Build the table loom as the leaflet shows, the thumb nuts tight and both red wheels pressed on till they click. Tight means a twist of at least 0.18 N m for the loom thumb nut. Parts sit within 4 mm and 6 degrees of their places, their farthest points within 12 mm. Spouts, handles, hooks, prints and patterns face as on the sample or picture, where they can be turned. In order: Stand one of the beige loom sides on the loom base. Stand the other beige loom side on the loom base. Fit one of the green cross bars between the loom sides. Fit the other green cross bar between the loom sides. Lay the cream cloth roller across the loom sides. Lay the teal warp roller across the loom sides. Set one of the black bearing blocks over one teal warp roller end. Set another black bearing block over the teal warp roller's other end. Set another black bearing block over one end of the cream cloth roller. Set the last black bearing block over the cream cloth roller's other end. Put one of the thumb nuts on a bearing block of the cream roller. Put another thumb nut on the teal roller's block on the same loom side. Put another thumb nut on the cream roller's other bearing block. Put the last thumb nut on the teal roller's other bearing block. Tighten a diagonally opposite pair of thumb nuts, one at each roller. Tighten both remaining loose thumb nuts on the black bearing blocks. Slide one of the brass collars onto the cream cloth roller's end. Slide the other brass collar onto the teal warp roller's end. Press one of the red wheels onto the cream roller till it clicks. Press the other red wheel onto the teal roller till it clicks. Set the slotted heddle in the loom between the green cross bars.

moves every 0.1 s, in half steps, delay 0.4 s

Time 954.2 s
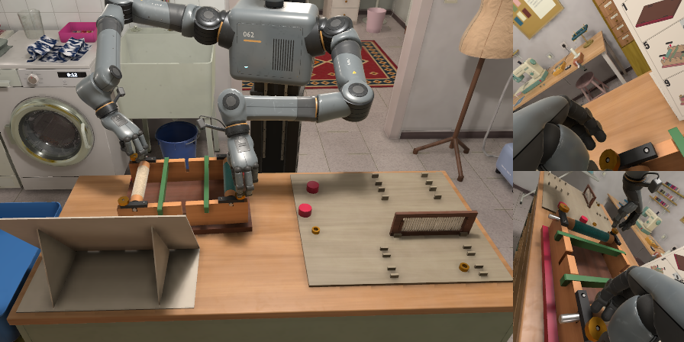C537 R410676511503600497582496443035t517521623i526573625m506573625r487541566e388594604 L491673468501600497463504593035t517479623i526428624m506427624r487460566e570632515

L500520500
hold
R500500500
hold
Rt500502500i500497500m500497500 L502500500t500498500i500502500m500503500
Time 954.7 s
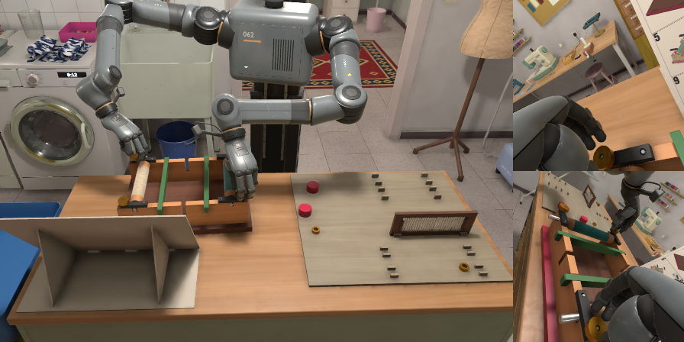C537 R410676511504600497582496443035t517521623i526573625m506573625r487541566e388594604 L491676468501600497454504589035t517479623i526428624m506427624r487460566e567634516

Rt500505500i500495500m500495500 Lt500492500i499507500m500508500
Rm500495500 L502502498t500489500i499511500m500512500
Rt500504500i500495500m500495500 L502502498498502500500t500493499i500503500m500503499
Rt500503500i500495500m500495500 L502500500498504498500t501484495i500506498m500506497r500500497
Rt500503500 L502502502500504498500t503473489i499510496m500510494
Rt500503500m500500499 L500500500500504500500t503472488i499513495m500513494r500500497
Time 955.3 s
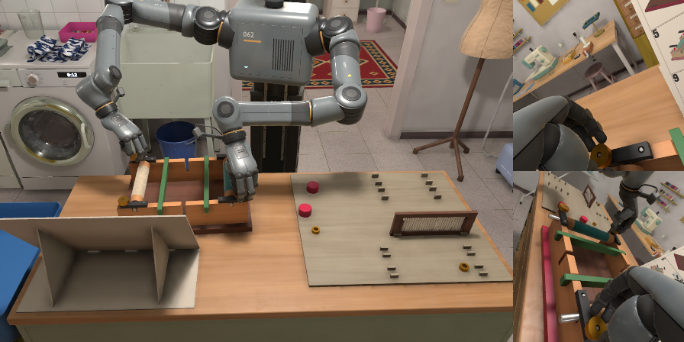C537 R410676511504600497582496443029t517524623i526569625m506569625r487541566e388594604 L491678468501600497454504589027t517475623i525431624m506432625r487460566e567635516

Rt500504499i500497499m500497499 L502498498500510500500t502472489i499515495m500515494r500500497
Rt501515496i499492498m500491497r500500498 L502498500500518500500t502473490r500500497
Rt502522492i499488496m500487495r500500497 L502498500500526500500
Rt502516495i499491497m500490496 L502498500500534502500r500500497e537486497
Rr500500497 L502498500500538502500
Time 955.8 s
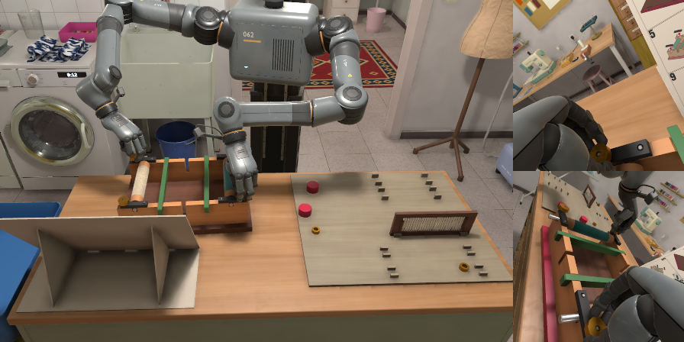C537 R410676511504600497582496443022t517527624i525565625m506567625r487541566e388594604 L491678468502600496458504590019t518469622i525434624m506434624r487460563e568635516

Rt501514496i499493498m500491497r500500497 L500498500500536500500
L500500500500524500500t497472488m500511495r500499498
Rt501514496r500500497
Rm500492497
Rt501513497i500494498r500501497 Lt498473489i499517495m500510496r500499499
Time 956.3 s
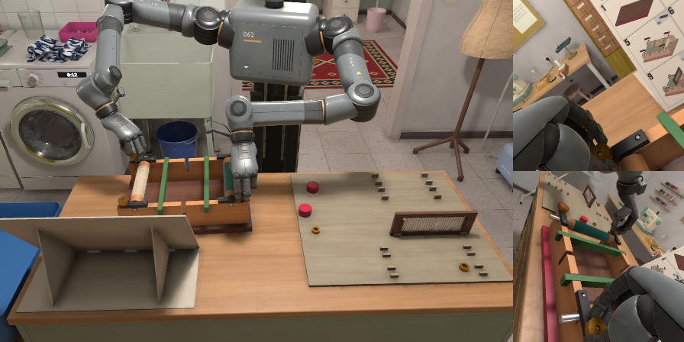C537 R410676511504600497582496443019t517528623i525563624m506565624r487541563e388594604 L492678468500600496484504599019t522470623i525434624m506436623r487460559e576632516

Rt501512497
Rr500501498
Rt501512497i500495499m500493498r500501498
R498498500
hold
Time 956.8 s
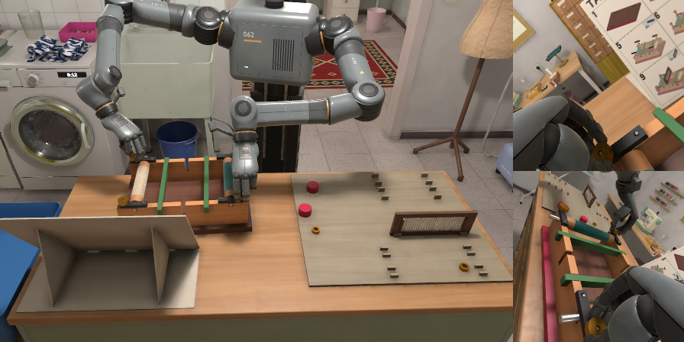C537 R410676511504600497582496443019t517528623i525563624m506565625r487541558e388594604 L492678468500600496491504599018t519469623i525433624m506437623r487458557e579632516

hold
Rt501510498 L496498501500504500500
Rt501509498m500493498 L496498501500510500500
Ri500495499m500494498 L498500502500528500500
Ri500496499 L498500502500544500500
Rt500508498 L496498501500534500500
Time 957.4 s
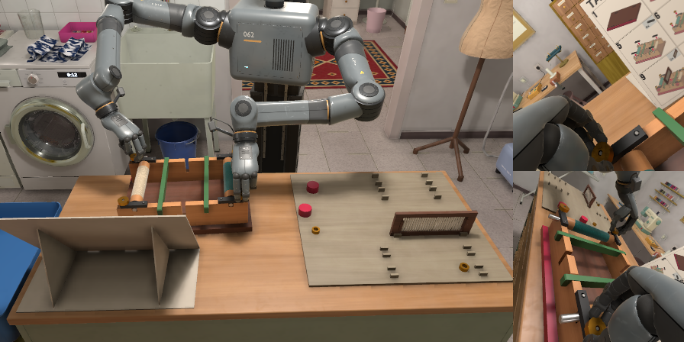C537 R410676511504600497582496443020t517528623i525563625m506565625r486543556e388594604 L492678468500600496491504600018t518469623i525433624m506437623r487458557e579632516

Rm500495498 Lt498473489i499519494m500508497r500499500
Rt500507498i500497499
hold
L498500500500500500500
hold
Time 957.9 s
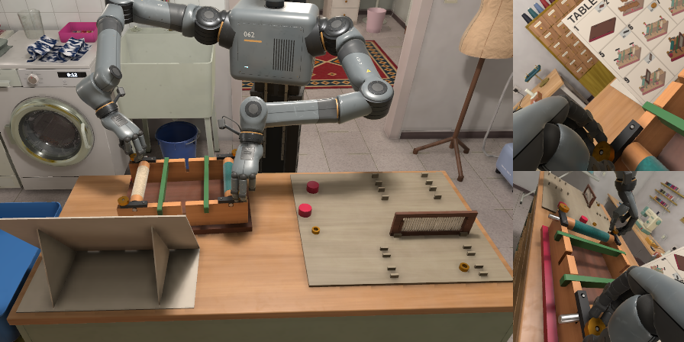C537 R410676511503600497582496443020t517528623i525563625m506565625r486543556e388594604 L492678468499600496514504599018t519469623i525432625m506439623r487458557e585631517

hold
hold
L500500500500500500500
hold
hold
Lt496473489m500506497
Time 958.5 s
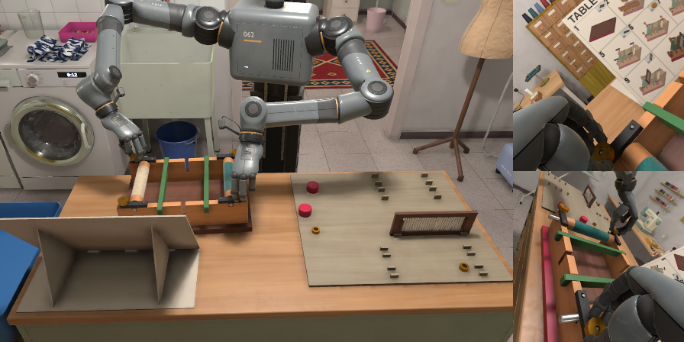C537 R410676511504600497582496443020t517528623i525564625m506565625r486543556e388594604 L492678468500600496513504599018t519469623i525432625m506439623r486457557e585631517

Rt500506499 Lt498475490i499518494
Rt500503499i500498499m500498499 L496500501500494500500t498487496i499509498m500503499
Rt500499500i500501500m500501500 L493500503500480500500t501500500i500500501m500501500
L493498503500472500500t500501500i500499500m500499500
R498498500500502500500t500499500i500502500m500502500 L493498503500470500500t500501500i500498500m500499500
R498496500t500498500i500502500m500502500 L493498503500476500500t500501499i500498499m500498499
R500494500t500496500i500504500m500503500 L496494501500484500500t501503500i500497500m500497500
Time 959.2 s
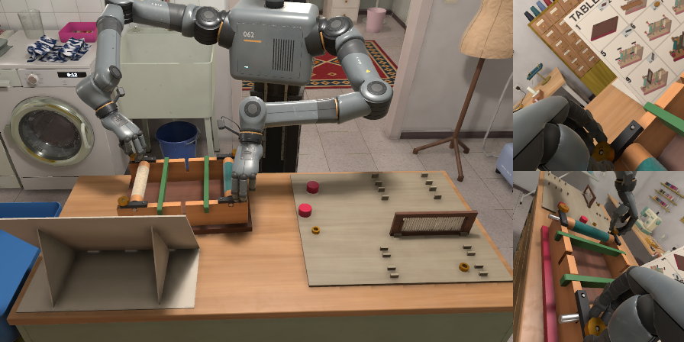C537 R410676511504600497582496443021t517527623i525564625m506565625r486543556e388594604 L492678468500600496509504599018t519469623i525432625m506438623r486457557e584631517

R500488500t500493500i501510500m500507500r500499504 L498486502500492500500t500509500i501494500m500490500r500502504
R500482502t500495500i501508500r500497506 L498480500t499508501i500496500m500489500r500503506
R502480502i500505500r500497507 L500478500i500498500m500492500r500502507
R502480500m500501499r500499506 L502480500m500498501r500501506
R502484500r500500505 L502486500t499501500i500501500r500500504
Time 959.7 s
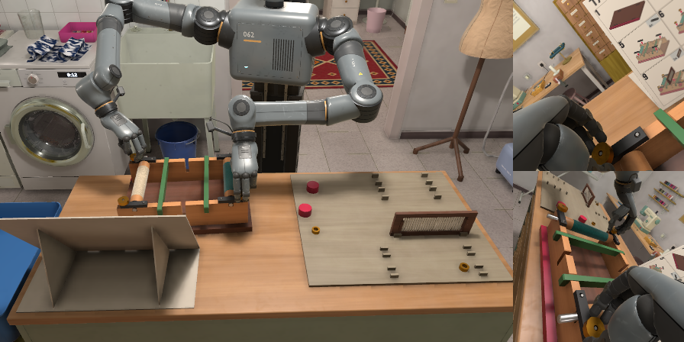C537 R410675511503600497582496443026t517525623i525567625m506568625r486543556e388593605 L492678469500600496486504599025t518473623i526429625m506434624r486457557e577633516

R500490500 L500490500
R500494500 L500494500m500501500r500500501
Lr500500501
hold
hold
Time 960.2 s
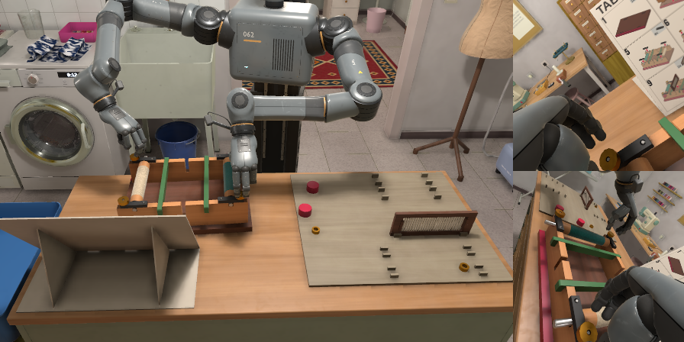C537 R410670511503600497582496443038t517520623i526574625m506574624r487540565e389592606 L491673469501600496485504599039t517481624i526425625m506425625r487460565e577632515

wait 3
R502502500
hold
hold
R500494500500502500500i500499500 L500498500
R496474497500508500500 L500494500t500499500e501488496
R495452493500518500500 L500488502e501488496
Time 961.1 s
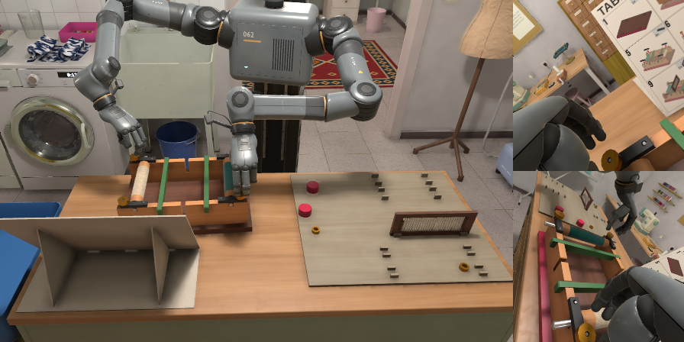C537 R410670511503600497582496443038t517520623i526574625m506574624r487540566e389592606 L492672469501600496485504599038t517481623i526426625m506426625r487460567e577631515

R492444488500532500500
R489448485500542500500
R487458483502548500500
R485468483502550500500
R483474482502550500500 L500500498
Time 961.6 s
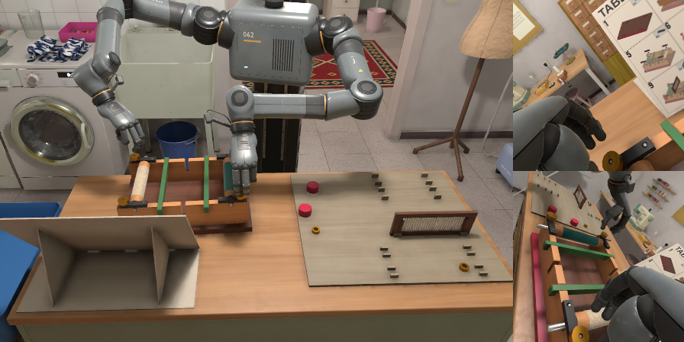C537 R409664510503600497578496437038t517520623i526574625m506574624r487540566e389590609 L491671469501600496485504599038t517480623i526426625m506426625r487460567e577630515

R483478482502550500500
R487482483502552500500
R487484483500552500500
R485486483500550500500
R485490483500550500500
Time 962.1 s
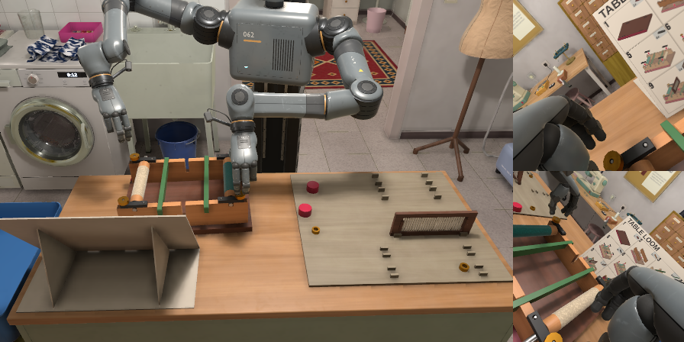C537 R405653506502600498543497410038t517520623i526574625m506574624r487540566e391586615 L491670469501600496485504599038t517480623i526426625m506426625r487460567e577630515

R486494481502552502500
R486496481502552502500
R487502483500548500500
R489508485500542500500
R490514490500532500500
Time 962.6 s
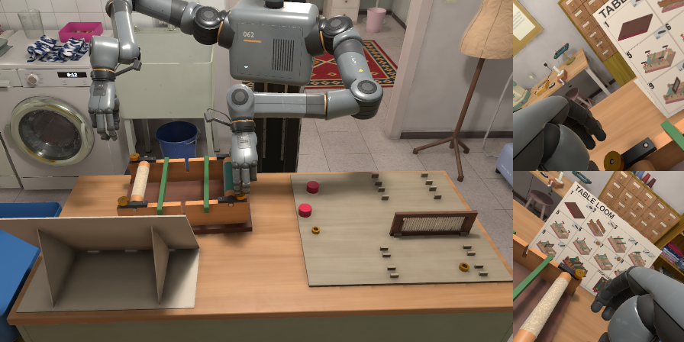C537 R402649502502600498501498400038t517520623i526574625m506574624r487540566e391586615 L492670469501600496485504599038t517480623i526426625m506426625r487460567e577630515

R493518494500520500500
R498514498
hold
hold
hold
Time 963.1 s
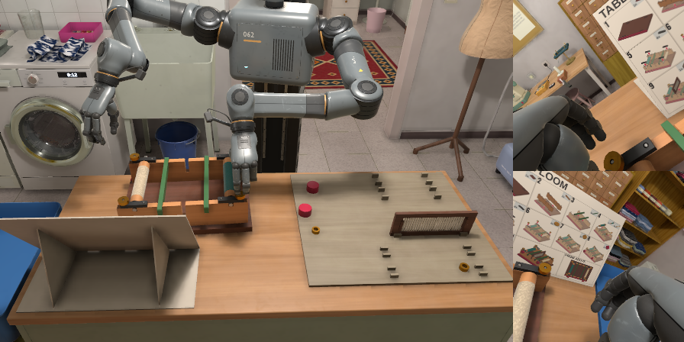C537 R398650497501600498456499410038t517520623i526574625m506574624r487540566e389590609 L492670469501600496485504599038t517480623i526426625m506426625r487460567e577630515

Lt500501500i500499500m500501499
Lt500508502i501491502m500510495
Lt500520501i502480501m500522480
Lt500527500i502476500m500528462
Lt500525497i502478497m500520457
Lt500516497m500508471
Lt500508498m500502489
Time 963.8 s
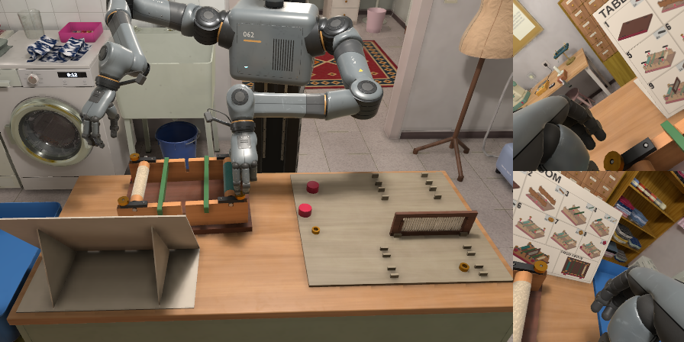C537 R398652496501600499453499412038t517520623i526574625m506574624r487540566e389591608 L491670469501600496485504599039t517481624i526424625m506428623r487460567e577630515

Lm500500496
Li500499500
hold
L509490498500502500500t500495502i499510502
L526474493t500489502i499512502
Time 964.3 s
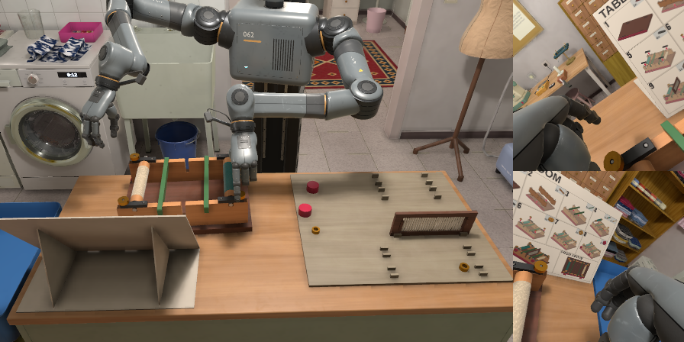C537 R398652496501600499453499412038t517520623i526574625m506574624r487540566e389591608 L491670469501600496485504599070t517512622i529395624m506456577r487460567e577630515

L554468486i499511501
L586474479502502500500t500490501i499510496
L606482472t500491496i499509492e591484525
L615490468t500490492i499511487e594478531
L615498468500502500500t500489488i499511487e590478539
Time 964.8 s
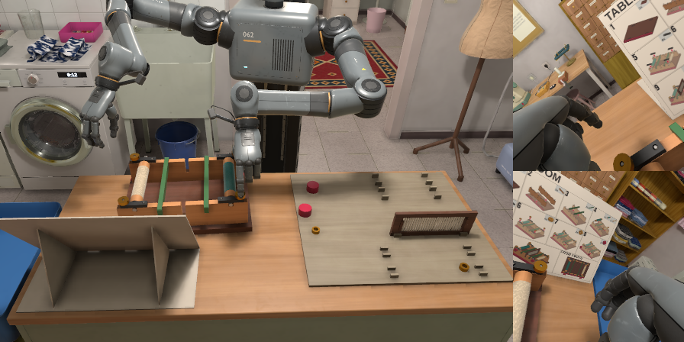C537 R397652496501600499453499412038t517520623i526574625m506574624r487540566e389591608 L495667467501600496486505599059t517506624i528405626m506456575r487460567e579629515

L612502470t500489486i499511491
L610504469502502500500t500489491i500504496
L612508470502502500500t500491495i500502499
L615510468502502498500t500497499i500503500e561474549
L612512470500502498500t500500499i500501500e554468548
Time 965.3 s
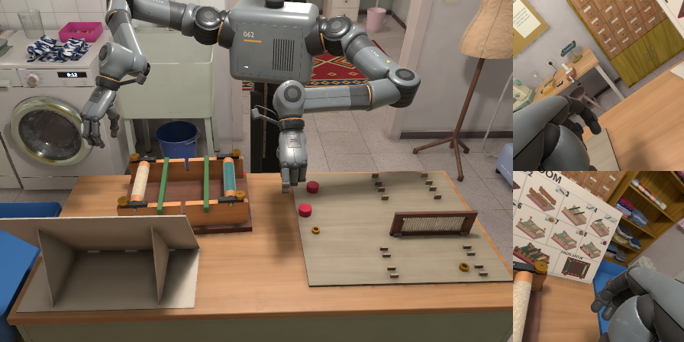C537 R398652496501600499453499412038t517520623i526574625m506574624r487540566e389591608 L525664459500600496488504599034t517490615i527422611m506456575r487460567e603624522

L610514469500502500500t500497499i499505499m500500499r500500499e546470546
L610516469t500499500i500501500m500501500r500501500e538472542
L612518470500502500500t500498500i500503499m500500499r500500499
L612522470502502500500i500499500m500500501r500500501
L610522469502502500500
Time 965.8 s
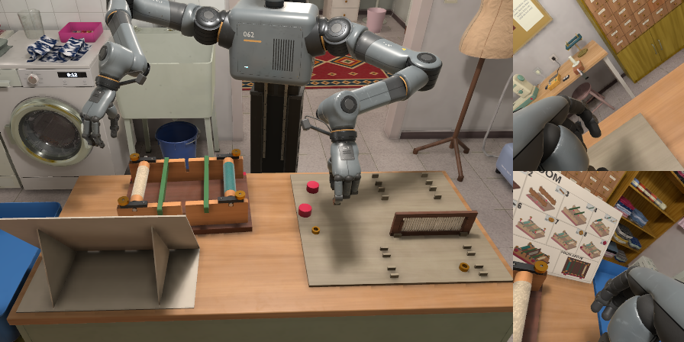C537 R398652496501600499453499412038t517520623i526574625m506574624r487540566e389591608 L556667451501600498490502599023t517481608i526427609m506456575r487460567e621618536

L608526471500502500500
L608528471500502500500
L608530471500502500500
L608534471500502500500
L606540470500502500500
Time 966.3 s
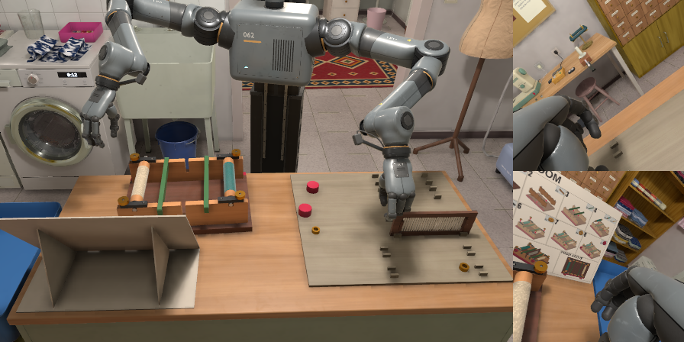C537 R398652496501600498453499412038t517520623i526574625m506574624r487540566e389591608 L587672443500600499492501600020t517479608i526429609m506456575r487460567e629612546

L604546472e488516479
L599552473500502498500e481526472
L589556475
L574566478500502500500
L554562484
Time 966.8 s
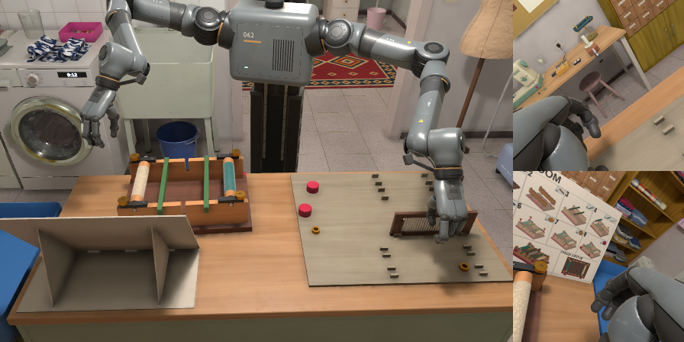C537 R398652496501600498453499412038t517520623i526574625m506574624r487540566e389591608 L616682435499600500494500600020t517479608i526428609m506456575r487460567e629614547

L526552493
L509532498500500498500
hold
hold
hold
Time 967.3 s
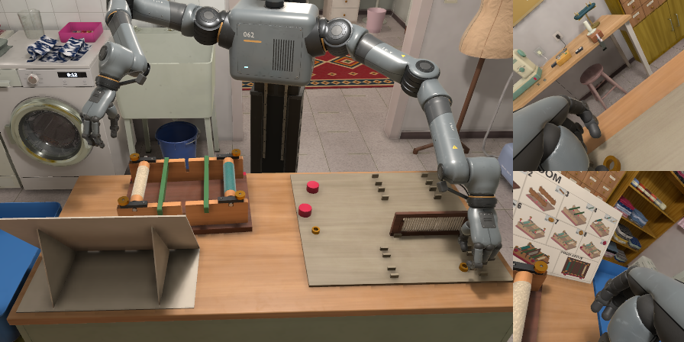C537 R398652496501600499453499412038t517520623i526574625m506574624r487540566e389591608 L637698429499600500496500600020t517479608i526428609m506456575r487460567e622624538

hold
hold
hold
L498500500
hold
hold
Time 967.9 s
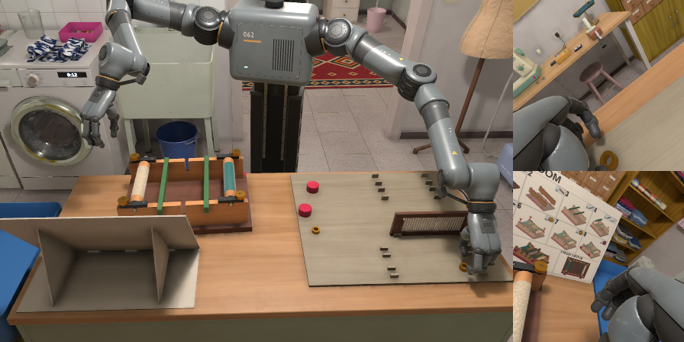C537 R398652496501600499453499412038t517520623i526574625m506574624r487540566e389591608 L637701429500600501496499600020t517479608i526428609m506456575r487460567e620627537

hold
L502512502
L501524504
L501528504
L502522502
L500516500
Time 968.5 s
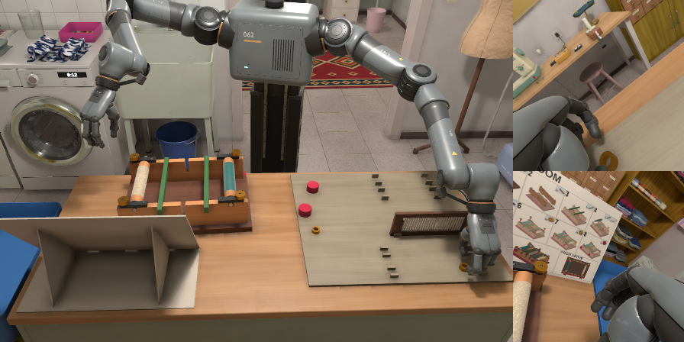C537 R398652496501600499453499412038t517520623i526574625m506574624r487540566e389591608 L637701429500600500496500600020t517479608i526428609m506456575r487460567e619627537

L500510500
hold
hold
hold
hold
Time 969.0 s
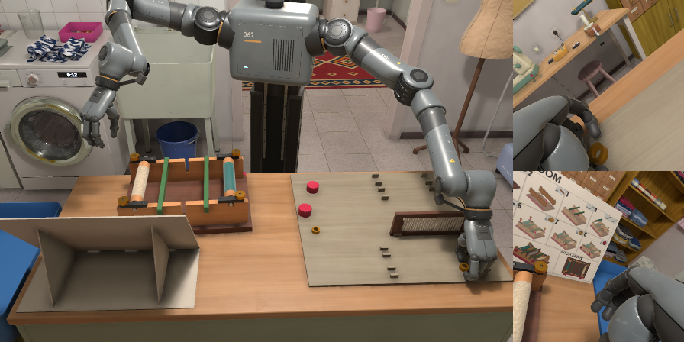C537 R398652496501600499453499412038t517520623i526574625m506574624r487540566e389591608 L637707430500600501496499600020t517479608i526428609m506456575r487460567e617630536

Lt500495500i500504500
hold
Li500504500
Li500504500
Li500504500
Lt500499500i500504500
Lt500498500i500504500
Lt500497500i500504500
